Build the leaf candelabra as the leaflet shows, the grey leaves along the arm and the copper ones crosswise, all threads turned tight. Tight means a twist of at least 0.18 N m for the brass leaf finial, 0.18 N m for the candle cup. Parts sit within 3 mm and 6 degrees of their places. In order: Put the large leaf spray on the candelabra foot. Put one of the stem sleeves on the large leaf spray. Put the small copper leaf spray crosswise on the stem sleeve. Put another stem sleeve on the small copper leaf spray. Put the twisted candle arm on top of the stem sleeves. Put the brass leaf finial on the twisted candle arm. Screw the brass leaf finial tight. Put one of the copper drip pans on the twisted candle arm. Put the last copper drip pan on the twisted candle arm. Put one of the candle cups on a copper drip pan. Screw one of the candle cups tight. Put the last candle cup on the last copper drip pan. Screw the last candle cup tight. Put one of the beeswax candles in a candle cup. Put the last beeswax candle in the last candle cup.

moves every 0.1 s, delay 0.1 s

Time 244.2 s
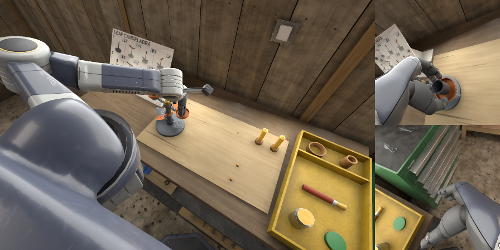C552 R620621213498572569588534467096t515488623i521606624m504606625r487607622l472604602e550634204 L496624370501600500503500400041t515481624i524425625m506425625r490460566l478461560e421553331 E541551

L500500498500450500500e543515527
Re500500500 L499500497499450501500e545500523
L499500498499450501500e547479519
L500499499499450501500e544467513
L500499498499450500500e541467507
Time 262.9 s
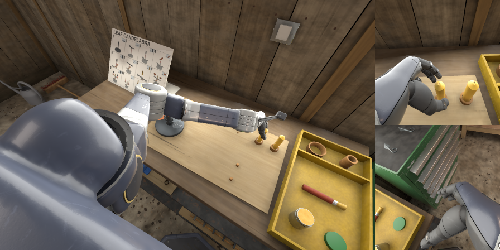C552 R620621212498572569588534467096t515488623i521606624m504606625r487607622l472604602e550634204 L582649360550586488477500403044t515483624i523424625m506424625r490460566l478461559e473590343 E541551

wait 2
Lt500496500i500504500m501504500
Lt500488500i500512500m501512500
Li500512500m500512500
Lt500489500i500512500m500513500
Lt500490500i500506500m500506500
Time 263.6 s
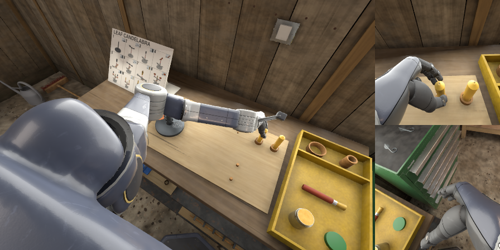C552 R620621212498572569588534467096t515488623i521606624m504606625r487607622l472604602e550634204 L582649360550586488477500403025t515474624i524433626m507434626r490460566l478461559e473590343 E541551

Lt500494500i500505500
Lt500499499i500502499m500503498
Lt500494497i499505498m499506497r500500499l501499499
Lt501488496i499507498m499508497r500500497l501500497
Lt501485495l501500497
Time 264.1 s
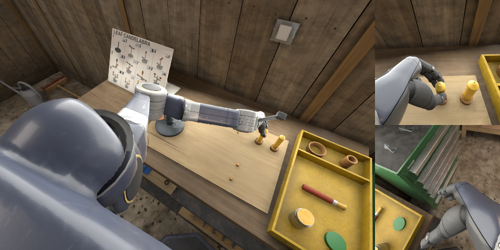C552 R620621212498572569588534467096t515488623i521606624m504606625r487607622l472604602e550634204 L582649360550586488477500403017t515471625i524439625m507439625r490460566l479461559e473590343 E541551

L499498500i499506498r500500497l501500497
L499490500t501485496m500507497r500500497l501500497e501490504
L498480500t501486496i499507498m500508497
L488472502500497500500r500500497l500500498
L477469506500494500500
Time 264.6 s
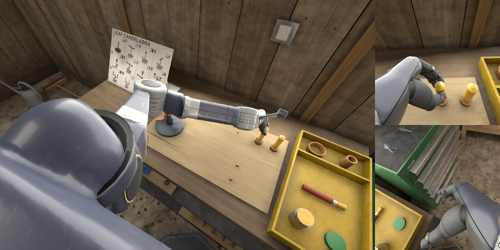C552 R620621212498572569588534467096t515488623i521606624m504606625r487607622l472604602e550634204 L582645360550586488477500403015t515470624i524440625m506440626r490460561l479461555e473586344 E541551

L465473510500492500500r500499497l500499498e471489503
L456480513500491500500e465489501
L453483514500490500500e462493497
L453483514500489500500r500499499l500499499e463493495
L454483513500489500500e464492493
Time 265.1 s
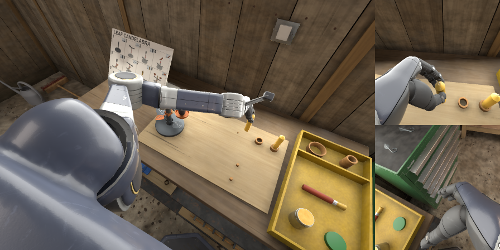C552 R620621212498572569588534467096t515488623i521606624m504606625r487607622l472604602e550634204 L563632366551586497493500400015t515470624i524440626m506440626r490459557l479460552e456581345 E541551

L454484513499489500500e465492491
L454483514500489500500r499499499l500499499e465492489
L454483514500490500500e468489488
L454482513500490500500e468488486
L454482513500489501500e469489485
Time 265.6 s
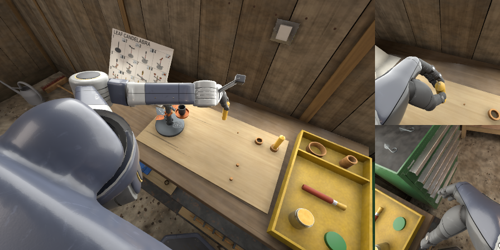C552 R620621212498572569588534467096t515488623i521606624m504606625r487607622l472604602e550634204 L537623375551586507514500401015t515470624i524440626m506440626r490458556l478458551e436576339 E541551

L454483513500489500500e471489483
L454483513500489500500e471489481
L455482514500489500500e474489481
L455483514500489500500e475488480
L454483513500490501500
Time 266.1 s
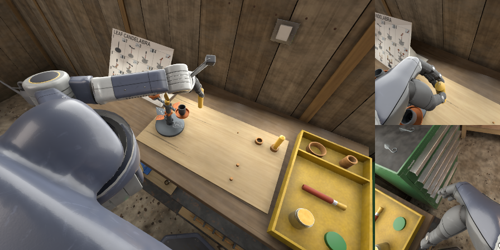C552 R620621213498572569588534467096t515488623i521606624m504606625r487607622l472604602e550634204 L511613383549585518535500406015t515470624i524440626m506440626r490458556l478458551e420570329 E541551

L455483513500490501500
L455483513500489500500e482489480
L454482513500489500500e484489480
L454482514500489500500e486490481
L455483514500489500500e487490482
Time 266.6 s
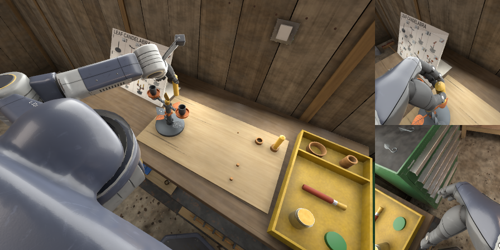C552 R620621213498572569588534467096t515488623i521606624m504606625r487607622l472604602e550634204 L486604391544586527553500415015t515470624i524440626m506440626r490458556l478458551e408565317 E541551

L457483513500490500500e491491485
Re500500500 L461485511500490500500e492492487
L473497507500493501500
L487507503501497501500
L496506500501499500500
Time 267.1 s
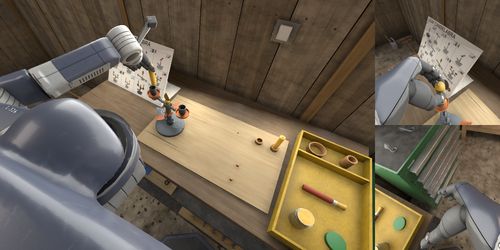C552 R620621213498572569588534467096t515488623i521606624m504606625r487607622l472604602e551634204 L464598399538586534567500426015t515470624i524440626m506440626r490458556l478458551e404561310 E541551

hold
hold
hold
hold
L500502498499500502500
L500506498499500503500t502486496i498507497r500499500
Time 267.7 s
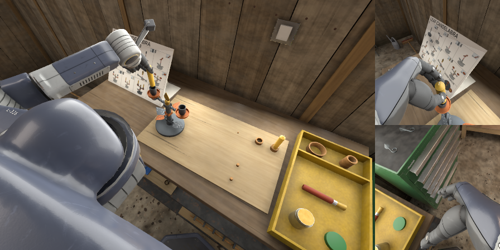C552 R620621213498572569588534467096t515488623i521606624m504606625r487607622l472604602e551634204 L463600399538586535568500427015t515470624i524440626m506440626r490458556l478458551e403562309 E541551

L500508498
L501509499
L500510499
L500510498e501504500
Re500500500 L500509498e500502500
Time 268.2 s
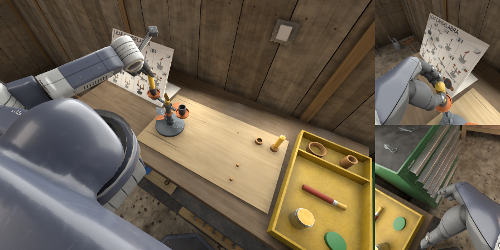C552 R620621213498572569588534467096t515488623i521606624m504606625r487607622l472604602e551634204 L463605399535587534568501427015t516470624i523440625m506440626r490457556l478458551e404564310 E541551

L500508498
L500504498500500500500
L500500499
hold
hold
Lt501490498i499506499m500506498
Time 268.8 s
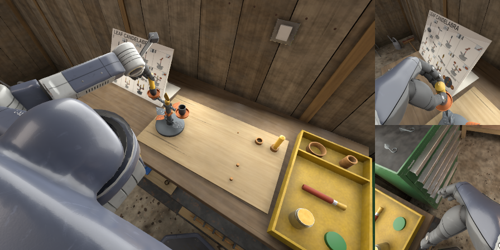C552 R620621213498572569588534467096t515488623i521606624m504606625r487607622l472604602e551634204 L463608399535587534568501427015t516470624i523440625m506440626r490457556l478458551e404566310 E541551

Lt500496499i500502499m500502499
Lt500501500i500499500m500499500
L500500498t500502500i500498500m500498500
Lt500503500i500497500m500497500
Lt500504500i500496500m500496500
L500499499t500511500i500487500m500486500r500501502l500502504
Lt500509500i500488500r500502506l500501503
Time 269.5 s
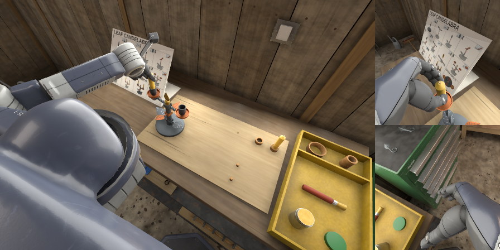C552 R620621213498572569588534467096t515488623i521606624m504606625r487607622l472604602e551634204 L463608399535587534568501427025t516475624i524435625m507435626r490457556l478458551e404566310 E541551

Lt499506500r500501504l501502506
Ll501500503
Li500499500r500500502l500500503
Ll500500502
L499498498r500500502
L496490495r500500502
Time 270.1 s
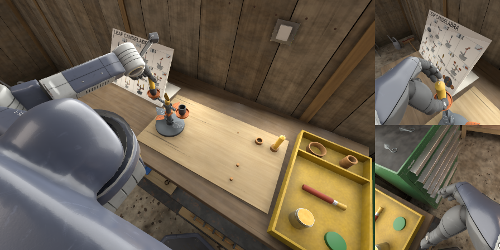C552 R620621213498572569588534467096t515488623i521606624m504606625r487607622l472604602e551634204 L463608399535587534568501427044t515483624i524424625m507424626r490459562l478460557e404566310 E541551

L495482490r500500502l500500501
L502480480500503500500r500500502e494486489
L511481470500506501500
L524489466499509501500r500501501
L535498465499511501500r500501501l501501501e499498500
